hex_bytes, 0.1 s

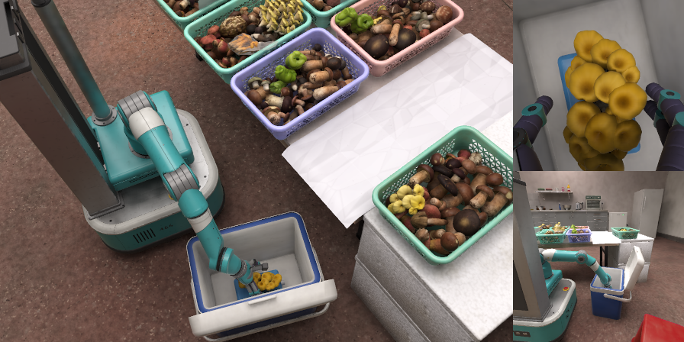R -126 1662 583, 44 90 1, 5 -1 -100, 87, tips 0 -51 122, 10 50 123, -10 50 123. Camera 1773, -7 85 52, 100 8 0

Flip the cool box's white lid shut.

87780570B8008008002B7800800800800800800800800800
